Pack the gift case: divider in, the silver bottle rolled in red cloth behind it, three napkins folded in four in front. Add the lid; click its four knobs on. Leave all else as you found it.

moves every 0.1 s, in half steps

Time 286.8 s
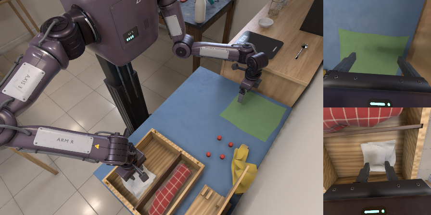C553 R453703317500600500434500425038e393588310 L587705414501600502566498575108e512652454

R502544504500500500488
R503548503
R500548504500500500496
R499542503
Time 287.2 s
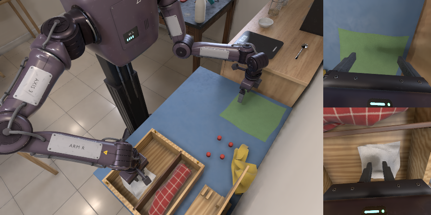C553 R454713317500600500434500425026e399592309 L587705413501600502566498575108e511652453

R499536503
R499532503
R501528502
R499522503
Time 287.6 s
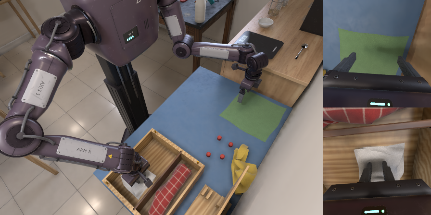C553 R454721317500600500434500425026e403596309 L587705413501600502566498575108e511652453

R499512503
R499504503
hold
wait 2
R501500502
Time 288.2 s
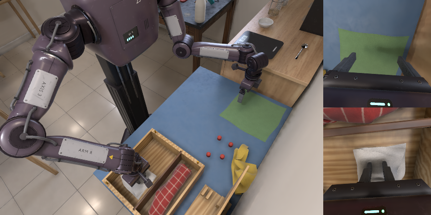C553 R454723317500600500434500425026e404597309 L587705414501600502566498575108e511652453

hold
R499500503
R499500503500500500497
R499500503500500500509
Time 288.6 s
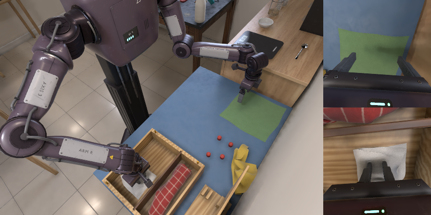C553 R454723317500600500434500425026e404597309 L587705414501600502566498575108e511652454

hold
R497500499
R497500497
R493500494
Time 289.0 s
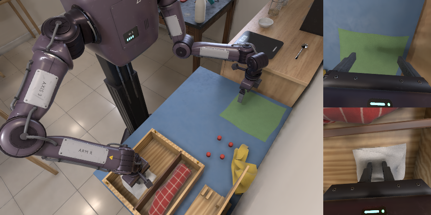C553 R453723317500600500434500425025e404597309 L587705414501600502566498575108e511652454

R492500490
R492500490
R492500490
R491500489
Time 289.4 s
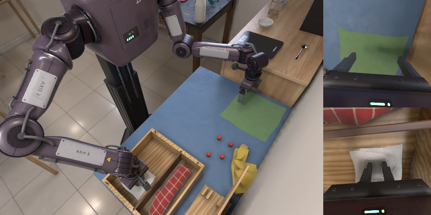C553 R452723314500600500434500425025e403596309 L587705414501600502566498575108e511652454

R491502489
R493500492
R494500496
hold
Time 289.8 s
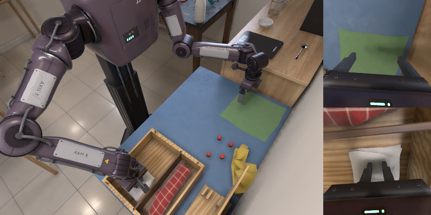C553 R451723313500600500434500425025e402596309 L587705414501600502566498575108e512652454

hold
hold
R498494501 L497500497500506500500
R498486501 L493502494500512500500
R500472500 L491504489498520501500
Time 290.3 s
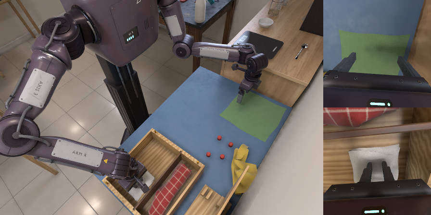C553 R451721312500600500434500425025e401595309 L586705412501600502571498571108e512652453

R499462503 L488508486498528501500
R499456503498500501500 L486508482498532501500
R499454503 L485510480498532501500
R502456504 L485512480498534501500
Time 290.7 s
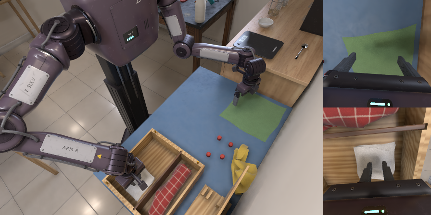C553 R451711313500600499434500425025e396591310 L583708408500600501586499551108e512651453

R502458504500500500503 L486512482498534501500
R502460504 L484516481498534501500
R502464506 L482520482498534501500
R503464507 L482520483500534500500
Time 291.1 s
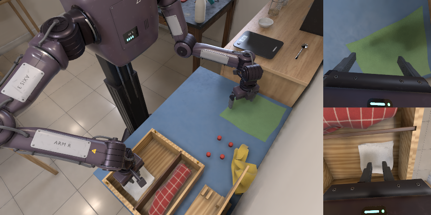C553 R451704313500600499434500425025e392588311 L580711403500600500595500530108e514651454

R503466507500500500505 L484520483500532500500
R506470509500496500500 L486522486498528501500
R511472511500494500503e509490496 L490524491498522501500
R515478516501490502500 L493526494500512500500
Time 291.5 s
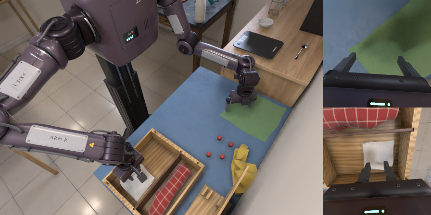C553 R453696315500600500436500423033e390586311 L577717400500600500600500507108e517650457

R518484518500486500500 L497528499499504498500
R517486521500484500500 L499528503
R516486519500484500500 L499526503
R514490514500488500500 L499518503
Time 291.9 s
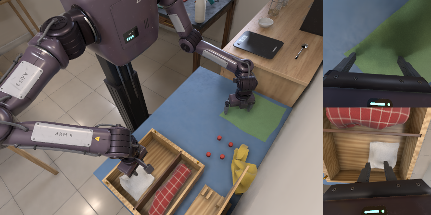C553 R457694319500600500446500416033e393586310 L577724399500600500600500506108e520649460

R508494510500492500503 L499510503
R504496505 L498504501
hold
hold
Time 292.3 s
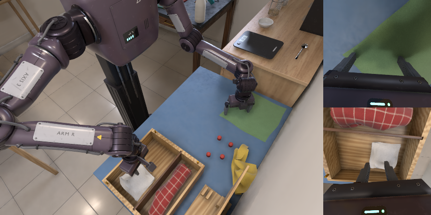C553 R458693319500600500448500414036e395586309 L577725399500600500600500506108e521649460

hold
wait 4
L502500506
hold
hold
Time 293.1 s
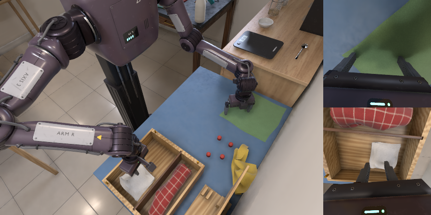C553 R458693319500600500448500415036e395586309 L577725400500600500600500506108e521649460

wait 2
L499502503
L499506503
L499506503
L499506503
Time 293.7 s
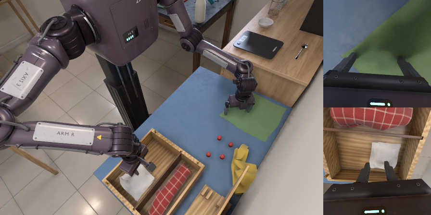C553 R458693319500600500448500415036e395586309 L577725400500600500600500506108e521649460

hold
L497506503
L493506505
L484504509
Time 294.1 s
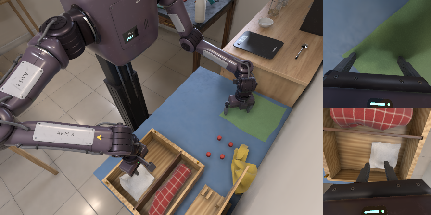C553 R458693319500600500448500415036e395586309 L577725400500600500600500507108e521649461

L475504512
L466504516
L459506521
L453506521500500500500
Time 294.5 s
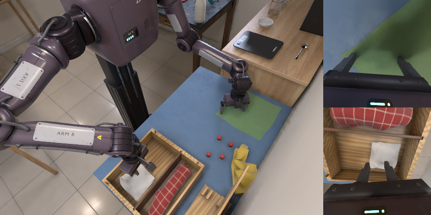C553 R458693319500600500448500415036e395586309 L571725403500600500600500507108e516651464

L451506522
L449506523
L450506525
L450506525
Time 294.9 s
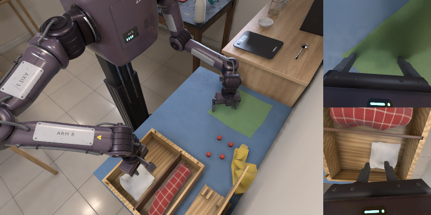C553 R458693319500600500448500415036e395586309 L561725407500600499600500507108e508653470

L450506525
L449504523
L451504522
L451504524
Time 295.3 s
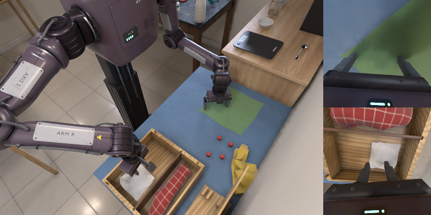C553 R458693319500600500448500415036e395586309 L551725411500600500600500507108e500653476

L451506524500498500500
L451504522
L449504523
L451504524
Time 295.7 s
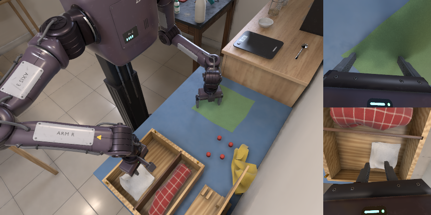C553 R458693319500600500448500415036e395586309 L541725415500600499600500508108e494652484

L451506524
L453506521
L452506515
L452504509
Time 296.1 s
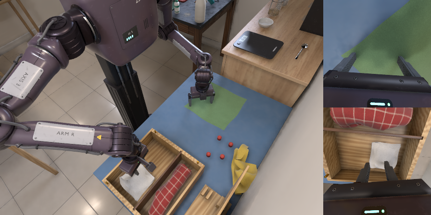C553 R458693319500600500448500415036e395586309 L531725419500600499600500508108e491649491

L453504502
L455504490500498500500
L456504481
L455504475
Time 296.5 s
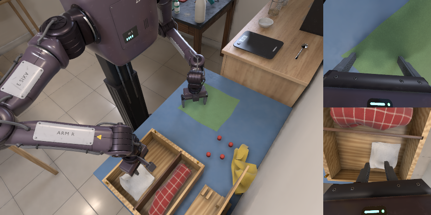C553 R458693319500600500448500415036e395586309 L523725417500600500600500509108e491648495

L458504472500500500500
L458504472
L459504473500498500500
L462504476
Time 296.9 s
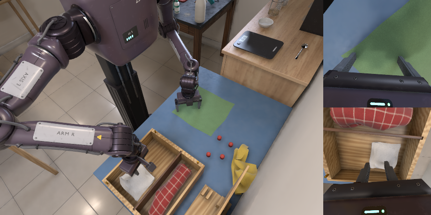C553 R458693319500600500448500415036e395586309 L513725410500600500600500509108e493649493

L469502478
L477502486
L484504492
L490504496
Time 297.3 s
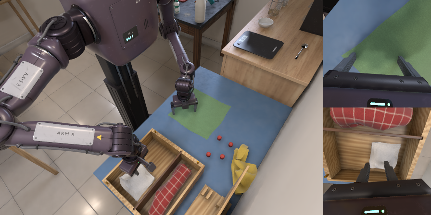C553 R458693319500600500448500415036e395586309 L508725407500600500600500510108e495650491

hold
hold
hold
R506500510500496500500 L499496503500500500497
